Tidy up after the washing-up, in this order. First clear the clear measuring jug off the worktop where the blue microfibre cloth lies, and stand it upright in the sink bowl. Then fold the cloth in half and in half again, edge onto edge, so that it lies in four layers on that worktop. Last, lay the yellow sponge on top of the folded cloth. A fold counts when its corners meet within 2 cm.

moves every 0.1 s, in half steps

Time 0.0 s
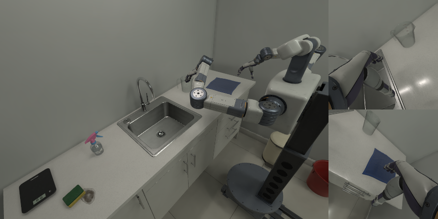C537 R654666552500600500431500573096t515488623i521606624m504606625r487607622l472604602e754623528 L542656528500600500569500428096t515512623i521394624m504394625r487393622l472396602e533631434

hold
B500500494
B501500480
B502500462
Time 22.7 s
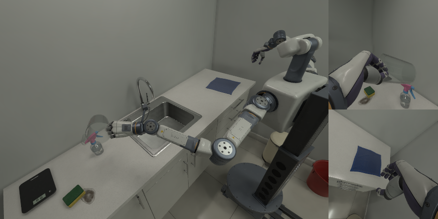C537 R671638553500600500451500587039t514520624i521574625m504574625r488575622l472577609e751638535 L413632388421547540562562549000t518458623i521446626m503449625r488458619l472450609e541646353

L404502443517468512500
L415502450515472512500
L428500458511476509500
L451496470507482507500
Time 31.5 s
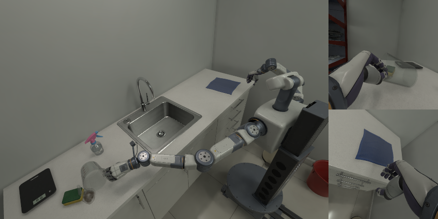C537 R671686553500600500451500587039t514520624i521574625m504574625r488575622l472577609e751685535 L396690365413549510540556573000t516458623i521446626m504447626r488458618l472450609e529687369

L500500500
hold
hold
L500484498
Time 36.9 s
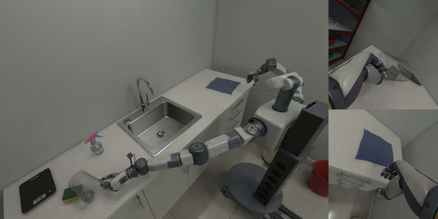C537 R671686553500600500451500587039t514520624i521574625m504574625r488575622l472577609e750686535 L392695355404523518523519595000t516458623i521446626m504448625r489459618l472450609e524686379

L508496519
L508498519
L508498519
L510498519500502502500
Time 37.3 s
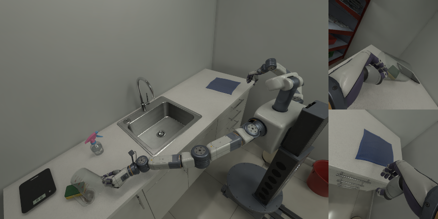C537 R671686553500600500451500587039t514520624i521574625m504574625r488575622l472577609e750686535 L393695359404523518523519595000t517458623i521446626m504448624r489459618l472450609e526686375

L510498517
L508500515e506498487
L505500511
hold
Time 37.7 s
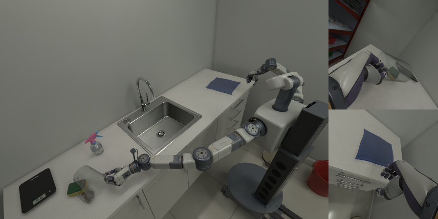C537 R671686553500600500451500587039t514520624i521574625m504574625r488575622l472577609e751685535 L395695362404522519523519595000t517458623i521446626m504448624r489460618l472450609e528686372

hold
hold
L501492494
L499488488500502500500
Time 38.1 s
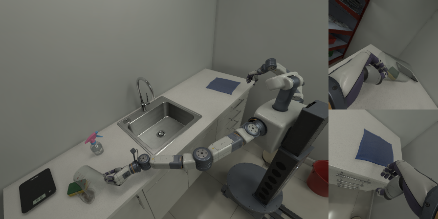C537 R671686553500600500451500587039t514520624i521574625m504574625r488575622l472577609e751685535 L395694362404522519523520595000t517458623i521446626m504448624r489460618l472450609e528686371

L490484481502504496500
L480486480505506494500
L474492479505506490500
L478486483505506494500
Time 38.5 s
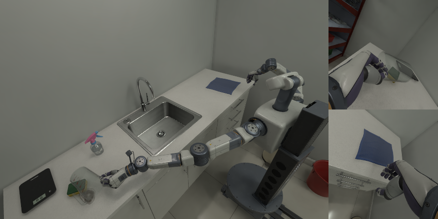C537 R671686553500600500451500587039t514520624i521574625m504574625r488575622l472577609e751685535 L391693358407527523528515595000t517458623i521446626m504448624r489459618l472450609e525684378

L486484496502504500500
L495492510
L500504514
L506506517500500500500
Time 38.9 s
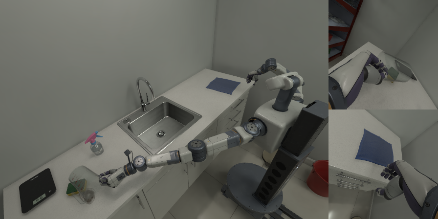C537 R671686553500600500451500587039t514520624i521574625m504574625r488575622l472577609e751685535 L390692359407526525529515594000t517458623i521446626m504448624r489460618l472450609e523683383

L510504523
L511498525
L513496528
L513496528
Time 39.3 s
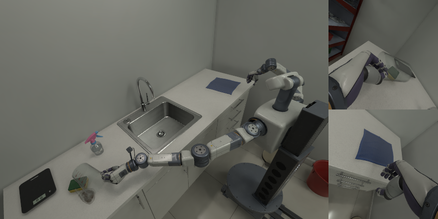C537 R671686553500600500451500587039t514520624i521574625m504574625r488575622l472577609e751685535 L392692364407527525530515594000t517458623i521446626m504448624r489460618l472450609e526684376

L513498526
L513498526
L513498526
L513498526
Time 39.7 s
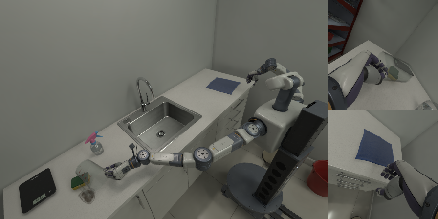C537 R671686553500600500451500587039t514520624i521574625m504574625r488575622l472577609e751685535 L395692369407527525530515594000t517458623i521446626m504448624r489460618l472450609e528686371

L513500526
L512498523
L508498515
L503498506
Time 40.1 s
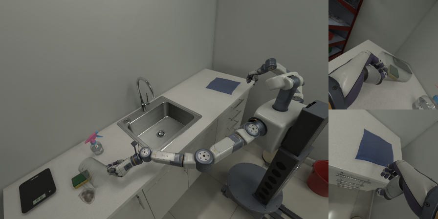C537 R671686553500600500451500587039t514520624i521574625m504574625r488575622l472577609e751685535 L397692373407527525530515594000t517458623i521446626m504448624r489460618l472450609e529687369

hold
hold
L502486500
L502476498500502502500
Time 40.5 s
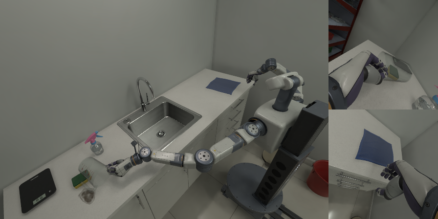C537 R671686553500600500451500587039t514520624i521574625m504574625r488575622l472577609e751685535 L397691373407527525530515594000t517458623i521446626m504448624r489460618l472450609e529687369

L500472500496504502500
L494478503490508499500
L485486510486512496500
L478490514485516494500
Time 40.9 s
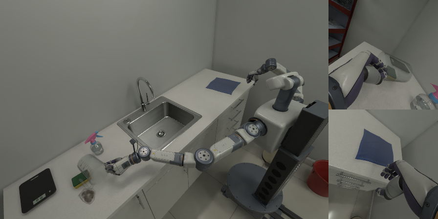C537 R671686553500600500451500587039t514520624i521574625m504574625r488575622l472577609e751685535 L395687374409530529536520591000t517459623i521446626m504448624r489460618l472450609e529686370

L476492515483516494500
L478492514482516496500
L480494516482516496500
L480498516480516496500
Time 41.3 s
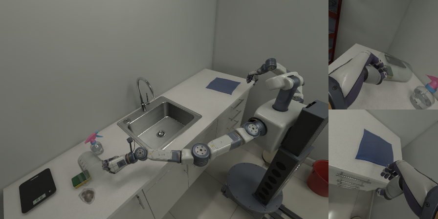C537 R671686553500600500451500587039t514520624i521574625m504574625r488575622l472577609e751685535 L391686377414537534546528585000t517459623i521446626m504448624r489460618l472450609e526683376

L480500516480514496500
L482502516480514496500
L486502515484512498500
L491500509486508500500
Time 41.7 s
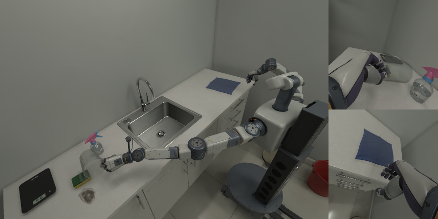C537 R671686553500600500451500587039t514520624i521574625m504574625r488575622l472577609e751685535 L388687381419544538555537575000t517459623i521446626m504448624r489460618l472450609e523681384

L494498503492504501500
hold
hold
hold
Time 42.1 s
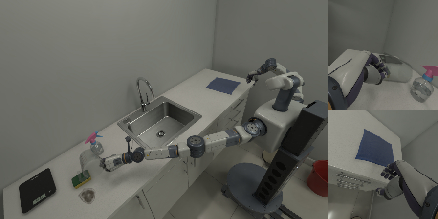C537 R671686553500600500451500587039t514520624i521574625m504574625r488575622l472577609e751685535 L387687381419545537556539573000t517459623i521446626m504448624r489460618l472450609e521681388

hold
L500504502t497467481m501516491
L498510504
L497514506
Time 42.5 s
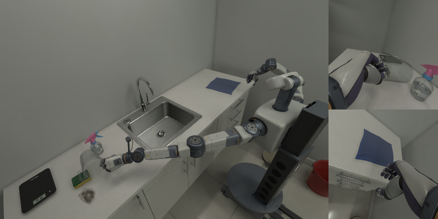C537 R671686553500600500451500587039t514520624i521574625m504574625r488575622l472577609e751685535 L387689382419545537556539573000t516458623i521446625m505448625r489459618l472450609e521681389

L498514504m500515491
L504506498500502500500
L511504495
L517502492
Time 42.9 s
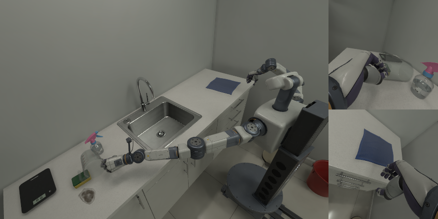C537 R671686553500600500451500587039t514520624i521574625m504574625r488575622l472577609e751685535 L388691382420546538557539573000t516459623i521447625m505448625r489458619l472450609e522682386

L519500490
L523498488
L527498489
L530498487
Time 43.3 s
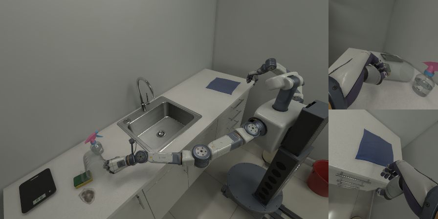C537 R671686553500600500451500587039t514520624i521574625m504574625r488575622l472577609e751685535 L392690379419546538556539573000t516459623i521447625m505448625r489458619l472450609e526684374

L530498485r500499500
L530500485e525528458
L532500487r500501500e524532460
L530500487
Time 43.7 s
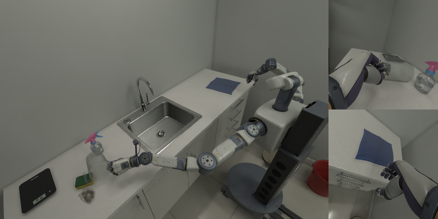C537 R671686553500600500451500587039t514520624i521574625m504574625r488575622l472577609e751685535 L398690377419546538556539573000t516459623i521447625m505448625r489458619l472450609e531690365

L530498487
L530498487i498529483m500515491r500499500
L530498487
L530500487
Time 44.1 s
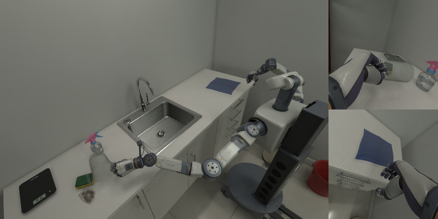C537 R671686553500600500451500587039t514520624i521574625m504574625r488575622l472577609e751685535 L404690374419546538556539573000t516459623i521447625m505448625r489458619l472450609e536694359

L530500487
L528500487i498529482r499498501
L523500488i498529483r499500500
Lr500499501
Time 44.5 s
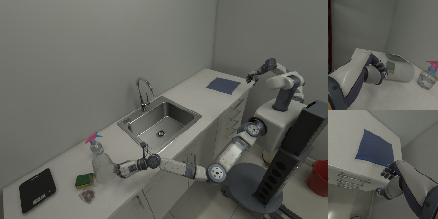C537 R671686553500600500451500587039t514520624i521574625m504574625r488575622l472577609e751685535 L409691372419546538556539573000t516459623i521447625m505448625r488458619l472450609e540697355

hold
hold
hold
hold
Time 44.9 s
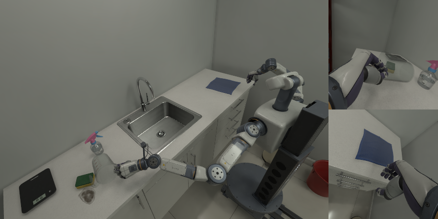C537 R671686553500600500451500587039t514520624i521574625m504574625r488575622l472577609e751685535 L409691372419546538556539573000t516459623i521447625m505448625r489458619l472450609e541698354

L502496498
L503488494
L503478488502498500500
L500478486504494498500
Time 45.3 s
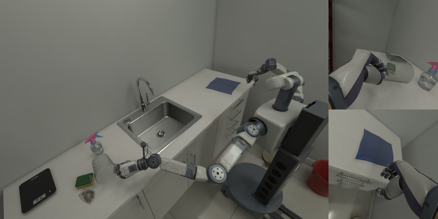C537 R671686553500600500451500587039t514520624i521574625m504574625r488575622l472577609e751685535 L410688370419546538556539573000t516459623i521447625m505448625r489459619l472450609e541697354

L495480487508488499500
L491486487510484497500
L487488489512482497500
L485490486515480496500
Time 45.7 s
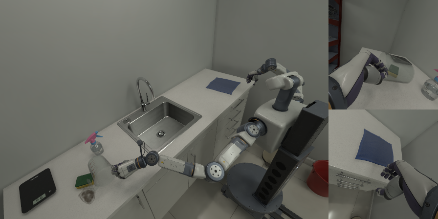C537 R671686553500600500451500587039t514520624i521574625m504574625r488575622l472577609e751685535 L407686367417545532549532581000t516459623i521447625m505448625r489459619l472450609e539696357

L483490486515480496500
L483492486515480496500
L479494486513480495500
L473496485514484498500
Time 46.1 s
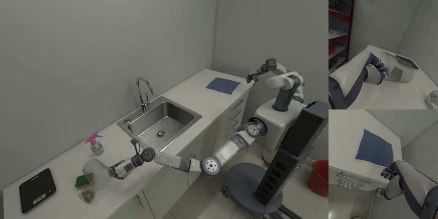C537 R671686553500600500451500587039t514520624i521574625m504574625r488575622l472577609e751685535 L403684364415546525538521590000t516459623i521447625m505448625r489459619l472450609e534692362

L466498482516490498500
L464500482516494498500
L464502482514494498500
L466502484512494497500
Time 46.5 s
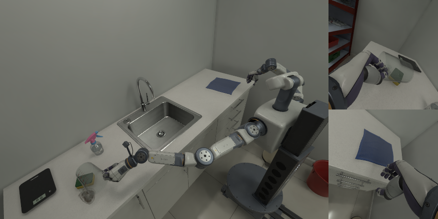C537 R671686553500600500451500587039t514520624i521574625m504574625r488575622l472577609e751685535 L396685361415545526534511593000t516459623i521447625m505448625r489459619l472450609e528684371

L469500487512494499500
L481498492
hold
L500498496
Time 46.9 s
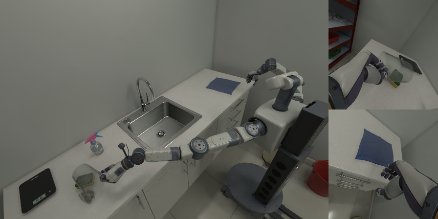C537 R671686553500600500451500587039t514520624i521574625m504574625r488575622l472577609e751685535 L393685360414544527532506594000t516459623i521447625m505448625r489459619l472450609e523678382

hold
Lt498467482r499499500
L497500508
L492500519502502500500
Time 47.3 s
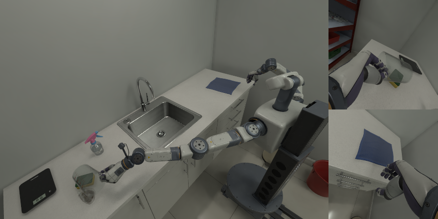C537 R671686553500600500451500587039t514520624i521574625m504574625r488575622l472577609e751685535 L393685360414544527532506594000t516459623i521447625m505448625r489459618l472450609e523678383

L489500531502504500500r500497502
L490500535502504502500
L492500535500504502500
L494498534500506502500r500499501
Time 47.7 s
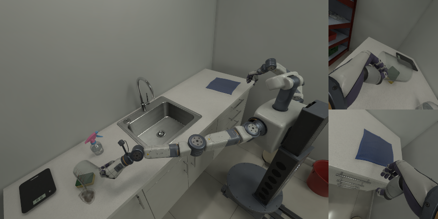C537 R671686553500600500451500587039t514520624i521574625m504574625r488575622l472577609e751685535 L391685367415543529535506593000t516459623i521447625m505448625r489459618l472450609e522677387

L494498536500506500500
L494498536500506500500
L494498538
L494498536500504502500
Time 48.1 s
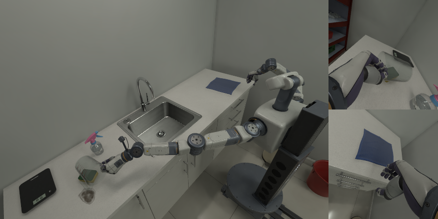C537 R671686553500600500451500587039t514520624i521574625m504574625r488575622l472577609e751685535 L390685374416544532538506592000t516459623i521447625m505449625r489459618l472450609e521677389

L494498536502506502500
L494498534500506500500
L498498532500506500500
L507498529
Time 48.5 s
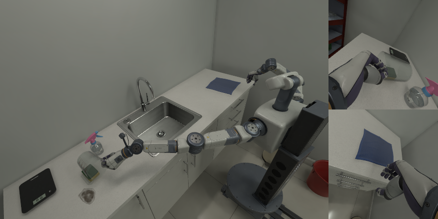C537 R671686553500600500451500587039t514520624i521574625m504574625r488575622l472577609e751685535 L389685381417544536542505591000t516459623i521447625m505449625r489459618l472450609e521677391

L517500512500508502500
L527500497500514502500
L530500483500520500500
L532498479500524500500
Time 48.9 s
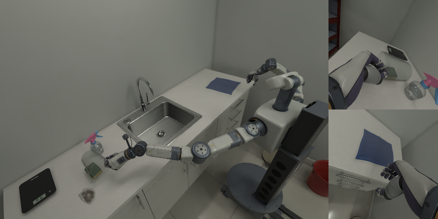C537 R671686553500600500451500587039t514520624i521574625m504574625r488575622l472577609e751685535 L393685381420544542549505587000t516459623i521447625m505449625r489460618l472450609e525681378

L530498479500526500500
L530498479502524502500
L530498479502524502500e520530464
L529498477500526502500e515530471
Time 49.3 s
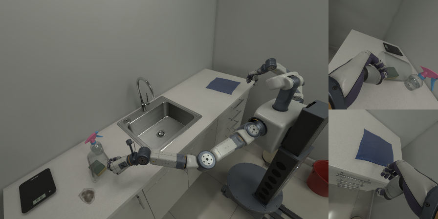C537 R671686553500600500451500587039t514520624i521574625m504574625r488575622l472577609e751685535 L400685377429544556564505577000t516459623i521447625m505449625r489460618l472450609e530687368

L527498477500526500500
L524498479500526502500
L530498483500524502500
L535498490500520502500
